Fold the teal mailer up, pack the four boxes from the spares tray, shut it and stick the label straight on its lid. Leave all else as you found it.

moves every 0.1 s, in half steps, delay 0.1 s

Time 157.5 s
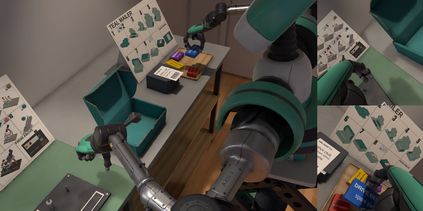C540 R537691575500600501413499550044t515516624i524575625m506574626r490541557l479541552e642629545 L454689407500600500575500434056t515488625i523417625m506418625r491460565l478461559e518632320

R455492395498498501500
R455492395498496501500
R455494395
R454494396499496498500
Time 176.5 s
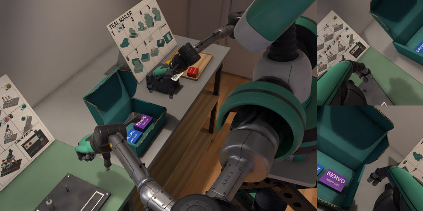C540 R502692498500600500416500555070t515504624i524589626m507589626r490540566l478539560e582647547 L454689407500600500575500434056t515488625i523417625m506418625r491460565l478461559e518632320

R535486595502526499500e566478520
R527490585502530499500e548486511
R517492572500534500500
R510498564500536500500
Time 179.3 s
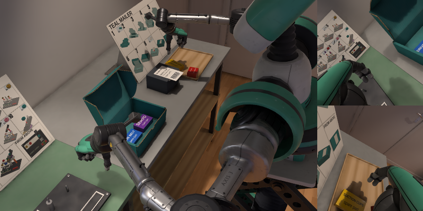C540 R517697588500600500569500573070t515504624i524589626m507589626r490540566l478539560e582645548 L454689407500600500575500434056t515488625i523417625m506418625r491460565l478461559e518632320

hold
hold
R497544499500510500500t500501500i500501500
R495582498500518500500t500505500i500499500m500497499r500500499l500500499
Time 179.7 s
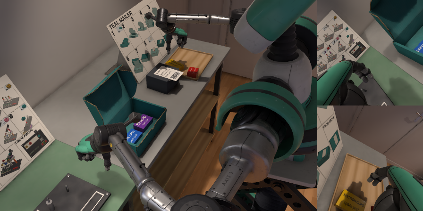C540 R517696588500600501569500573070t515504624i524589626m507589626r490540566l478539560e582645548 L454689407500600500575500434056t515488625i523417625m506418625r491460565l478461559e518632320

R496586497t500501500m500499500r500500501l501500500
R497560499500504500500t500504500m500498500r500500499
R500538500t500498500m500501500r500500501
R502528499
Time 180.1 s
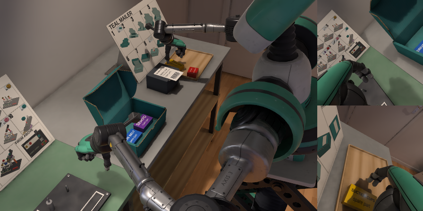C540 R516712588500600500574500567066t515507624i524589626m507588625r490540566l479539560e578651544 L454689407500600500575500434056t515488625i523417625m506418625r491460565l478461559e518632320

R502522499
R500522500
R500514500
hold
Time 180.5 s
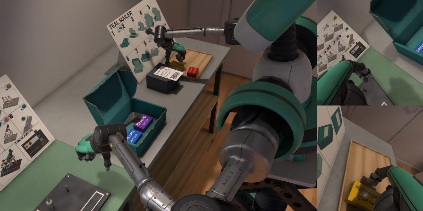C540 R516717588500600500574500567068t515505625i524589626m507588625r490540566l479539560e577653543 L454689407500600500575500434056t515488625i523417625m506418625r491460565l478461559e518632320

hold
R500498500
Rt500502500i500498500m500497500
Rt500508500i500493500m500492500
Rt500512500i500489500m500488500
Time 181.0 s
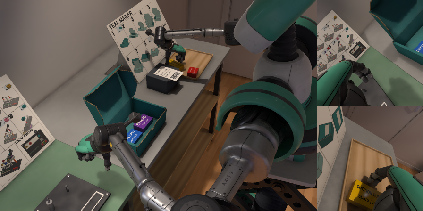C540 R516718587500600500574500567068t515505624i524588626m507588625r490540566l479539560e577653543 L454689407500600500575500434056t515488625i523417625m506418625r491460565l478461559e518632320

Rt500511500i500489500m500488500
Rt500510500i500488500m500488500
Rt500510500i500488500m500489500
Rt500497500i500494500m500501500
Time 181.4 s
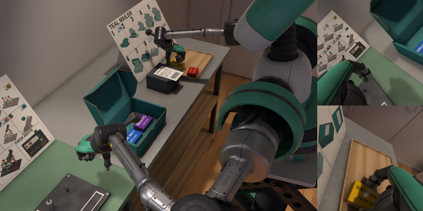C540 R516718587500600500574500567043t515517625i524576626m507575625r490540566l479539560e577653543 L454689407500600500575500434056t515488625i523417625m506418625r491460565l478461559e518632320

Rt500503499i499498499m500498499r500500499
Rt501513497i499496498m499495497r500500497l500500498
Rt502523496i499492498m499490497l500500497
R500496500t502523495i499490498m499489497r500500497l501500497
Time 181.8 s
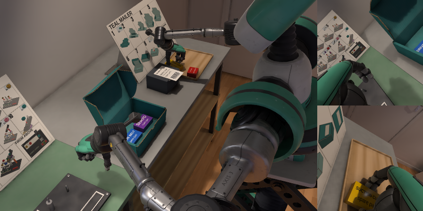C540 R516718587500600500574500567041t515516624i524572625m507573625r490540566l479539559e577653543 L454689407500600500575500434056t515488625i523417625m506418625r491460565l478461559e518632320

R500474500i499489498m500488497r500500497l501500497
R500448500i499488498r500500497e508474512
R500418500r500500497l500500498
R501402497t501522495r500500497l500500498
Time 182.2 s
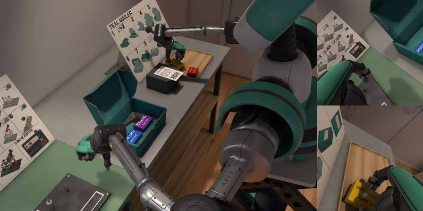C540 R516713588500600500574500567039t516518624i524572625m506573625r490540562l479539556e577651544 L454689407500600500575500434056t515488625i523417625m506418625r491460565l478461559e518632320

R500404491500496500500
R498420483500490500500r500501497l500501498
R497450468499478498500
R494478454499468498500
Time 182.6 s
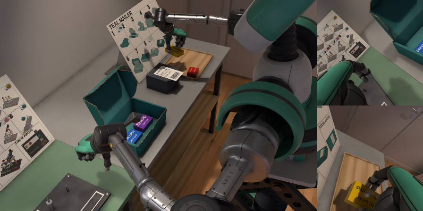C540 R516694586500600501572500569039t516518624i524571626m507572625r490540559l479539553e581645547 L454689407500600500575500434056t515488625i523417625m506418625r491460565l478461559e518632320

R493494443500462500500r500501499l500501499
R493496443498462501500e530494511
R495496442497462499500
R495496442499462498500t500522495r499501499l500501499
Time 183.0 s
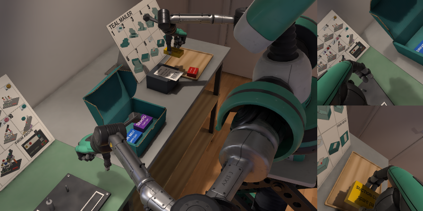C540 R515691575500600501553500585039t516518624i524571626m507572625r490541557l478541552e587644550 L454689407500600500575500434056t515488625i523417625m506418625r491460565l478461559e518632320

R495496442500460500500
R495496442500462500500
R493496443497462499500
R493496443497462499500
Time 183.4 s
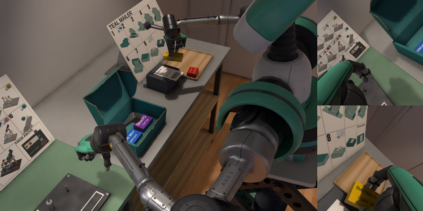C540 R514690563500600501527499596039t515518624i524571626m507573625r490542556l478542551e592643551 L454689407500600500575500434056t515488625i523417625m506418625r491460565l478461559e518632320

R493496443498462501500
R495496442500462500500
R496496444500460500500e510492502
R493496443500460500500
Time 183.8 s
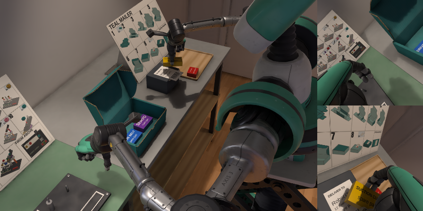C540 R512690551500600501500499600039t514518624i524571626m507573625r490542556l478542551e594644551 L454689407500600500575500434056t515488625i523417625m506418625r491460565l478461559e518632320

R493494443498462501500
R495496442497462499500t502522495r500501499
R495496442499462498500
R495496446500464500500
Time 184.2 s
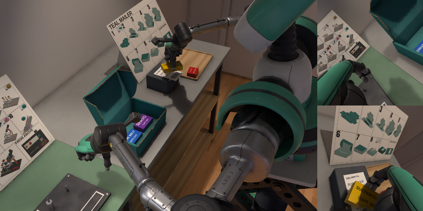C540 R511689539500600500472500596039t515518624i524571626m507573625r490542556l478542551e596643552 L454689407500600500575500434056t515488625i523417625m506418625r491460565l478461559e518632320

R496496466500476500500
R498498487
hold
hold
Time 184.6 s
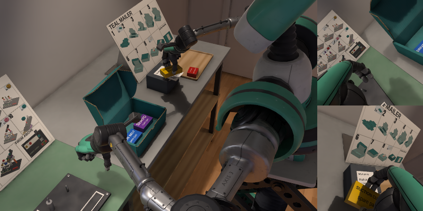C540 R511688532500600501456499590039t515518624i524571626m507573625r490543556l478542551e596643552 L454689407500600500575500434056t515488625i523417625m506418625r491460565l478461559e518632320

R498498479498486501500
R497496454498470501500
R495494442500462500500
R492494441500462500500e494494501
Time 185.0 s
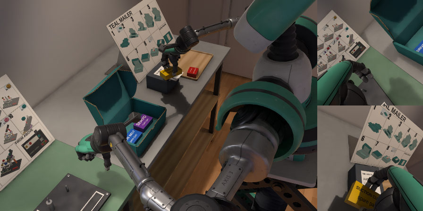C540 R510688528500600500447500585039t515518624i524571626m507573625r490543556l478542551e597643552 L454689407500600500575500434056t515488625i523417625m506418625r491460565l478461559e518632320

R487498435500464500500e481496498
R481500427500468500500e465504493
R469504413498476501500e440512483
R462508403498482501500t503522495i498489497e419516474
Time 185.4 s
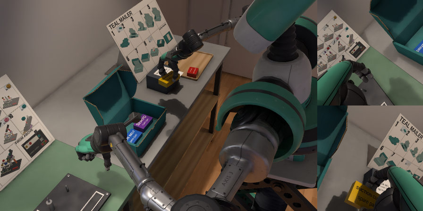C540 R508688514500600501427500569039t515518624i524571626m507573625r490543556l478542551e593643551 L454689407500600500575500434056t515488625i523417625m506418625r491460565l478461559e518632320

R457510398500484500500e410518465
R457510398500484500500e411518458
R457508398500484500500e415514451
R457510398498484501500e419514447
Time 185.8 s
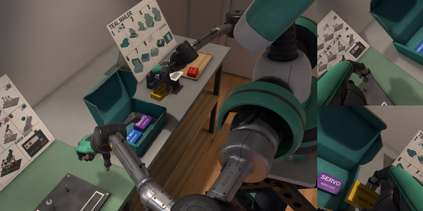C540 R499690494500600501419500559039t516518624i523571625m507572625r490543556l478542551e575646544 L454689407500600500575500434056t515488625i523417625m506418625r491460565l478461559e518632320

R456508397498484501500e424512442
R456510399498484501500e428510438
R449512409501486502500e436508436
R443520423501488502500e443508437
